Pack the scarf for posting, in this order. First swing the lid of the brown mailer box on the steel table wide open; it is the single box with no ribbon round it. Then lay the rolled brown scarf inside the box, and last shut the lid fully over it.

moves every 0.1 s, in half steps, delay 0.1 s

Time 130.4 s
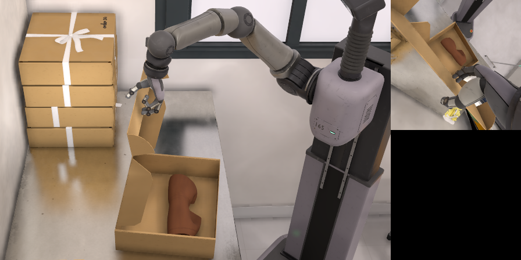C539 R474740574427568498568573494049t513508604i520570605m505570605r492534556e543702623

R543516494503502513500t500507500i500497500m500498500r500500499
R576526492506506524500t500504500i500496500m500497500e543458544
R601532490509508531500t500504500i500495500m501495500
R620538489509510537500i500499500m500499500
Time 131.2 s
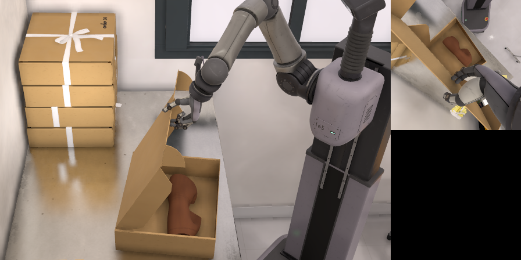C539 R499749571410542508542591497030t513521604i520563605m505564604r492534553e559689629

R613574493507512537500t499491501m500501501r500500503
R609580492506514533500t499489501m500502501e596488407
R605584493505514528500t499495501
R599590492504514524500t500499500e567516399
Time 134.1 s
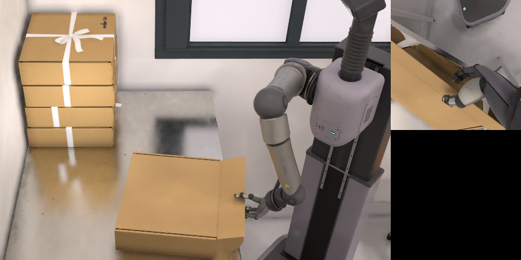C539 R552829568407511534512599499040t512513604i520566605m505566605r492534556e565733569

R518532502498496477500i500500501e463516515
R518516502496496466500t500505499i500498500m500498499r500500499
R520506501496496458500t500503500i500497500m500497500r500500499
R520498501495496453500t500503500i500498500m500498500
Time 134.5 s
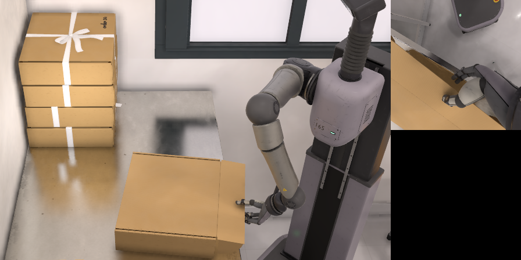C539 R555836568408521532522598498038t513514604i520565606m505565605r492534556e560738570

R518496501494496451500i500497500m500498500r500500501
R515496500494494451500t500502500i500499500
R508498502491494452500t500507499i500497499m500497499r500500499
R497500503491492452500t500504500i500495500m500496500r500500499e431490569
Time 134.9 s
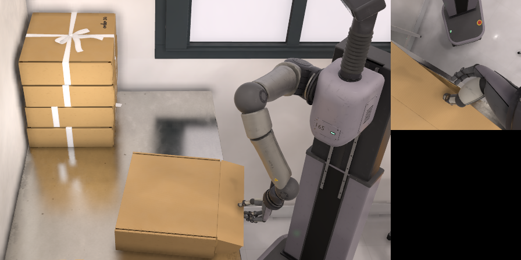C539 R558836568417548528549587496032t513517604i520562605m505562605r492534556e549733580

R486504505491492454500t500503500r499500500
R478508507491492463500t500502501m500496501r500500501
R471512507493494471500t500503500i500495500m500496500
R465516508492494482500t500503500i500495500m500495500
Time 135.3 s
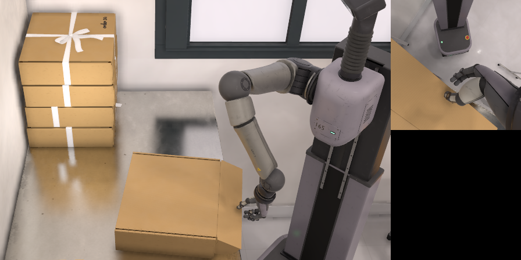C539 R557837568428566523567574495024t513521604i520557605m505558605r491534555e541732588

R463518507495496488500t500504500i500495500m500495500
R461520509i500495500m500495500
R459518508499498496500t500503500i500496500m500495500
R459516508t500504500
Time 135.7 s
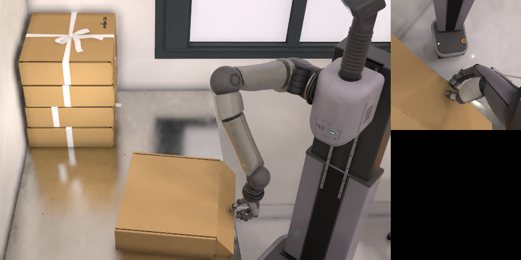C539 R551840569434573519573568494014t513526604i520552605m505552605r492534556e536734595

R459512506t500501500m500499500e483512525
R466510506t500505499i500497499m500498499r500500499
R470506505t501509497i499495498m500495498r500500497
R472504503t501512496i499494498m500494498
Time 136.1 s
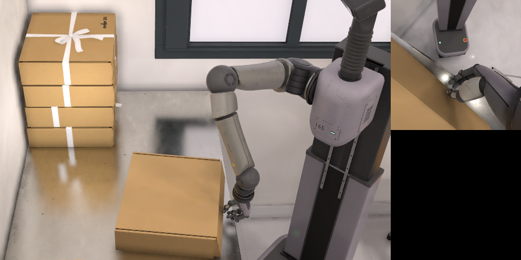C539 R544843570435574518574567495008t513529604i520549605m505549605r492534555e533736598

R474502504t501509497
R476502504t499495502i501503501m500502501r500500502
R479502503t499493503i501504501m500505502
R483500502m500504502
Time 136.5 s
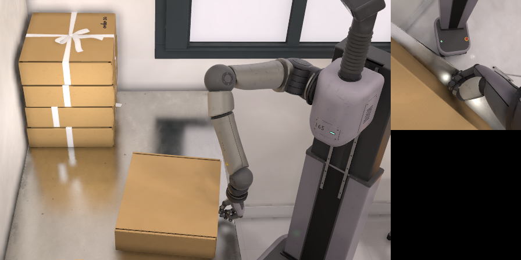C539 R540844571435574518574567495000t513536602i519545604m505545603r492534553e532736600

Rt499493502i500502501
hold
Rt500494502
hold
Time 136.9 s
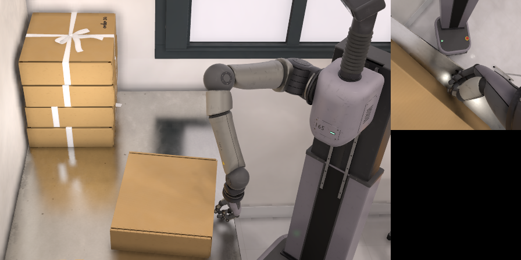C539 R538844571435574518574567495005t513532604i520549605m505549605r492534555e531736601

Rt500496501
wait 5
Rt500498500
Rt500499500
hold
hold
R521494497
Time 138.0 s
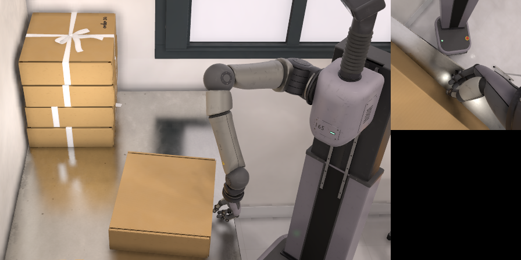C539 R538844571435574518574567495008t513529605i520549606m505549605r492534555e531736601

R542488496t500495500i500504500m500504500
R561476495t500488500i500512500m500513500
R567464494t500481500i500516500m500520500e515476483
R559446496t500476500i500525500m500523500e511466497
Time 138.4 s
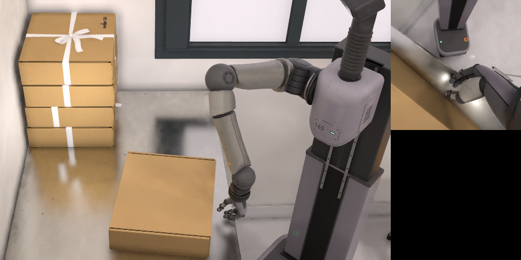C539 R543842571435574518574567495022t513521605i520556606m505556606r492534555e533735599

R546430499t500476500i500528500m500527500e507456512
R532418498t500480499m500522500e506446524
R525412500t500487498e507444531
R521410499t500493498i500504498m500506499e508444535
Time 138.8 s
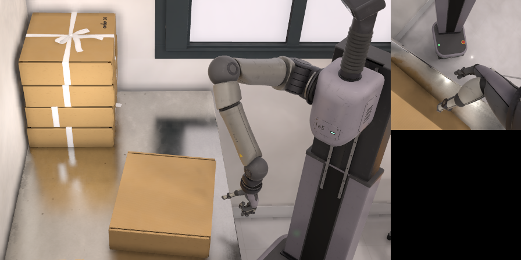C539 R550831570435574518574567495079t513494605i520585606m505586606r492534555e534729600

R519408499e507446537
R519408499e509450539
R519410499e509452539
R517418498e510458535
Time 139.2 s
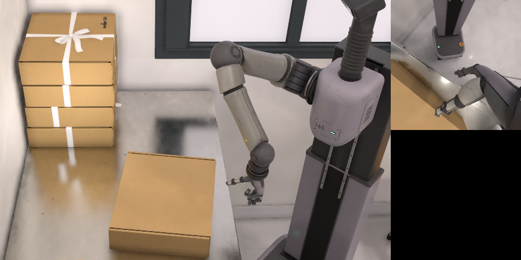C539 R553817570435574518574567495081t512489603i520585606m505590605r492534555e535720606

R515430500e509466531
R511452499
R506474500
hold
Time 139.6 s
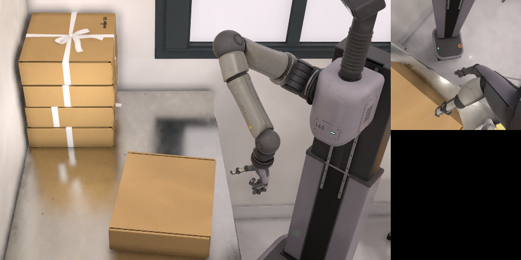C539 R555807570435574518574567495081t512489603i520585606m505590605r492534555e537714611

hold
hold
hold
hold
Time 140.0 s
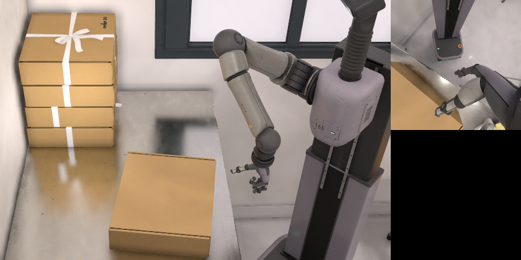C539 R555806570435574518574567495081t512489603i520585605m505590605r492534555e537714611

R502500499
hold
hold
hold
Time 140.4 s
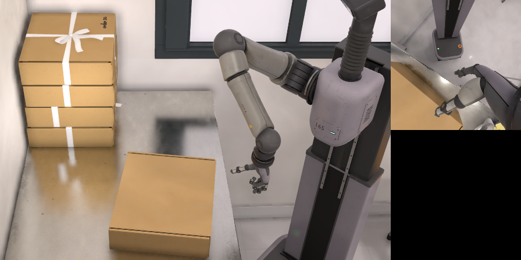C539 R555806570435574518574567495081t512489603i520586605m505590605r492534555e537714611

hold
hold
hold
hold
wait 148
done
